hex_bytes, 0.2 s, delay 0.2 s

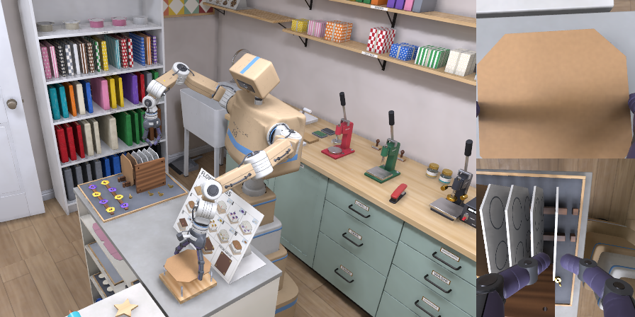R -395 973 1921, 0 100 0, 80 0 60, 10, tips 0 -14 146, 0 13 146. L -131 1082 1152, -26 94 -22, -61 1 79, 126, tips 0 80 143, 0 -84 141. Base. Camera 2031, 3 48 88, 100 -5 0

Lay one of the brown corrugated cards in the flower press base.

8028058C47E08067FEECC8008008008008008007D88098477EE80F80A000800800800800800800800800800
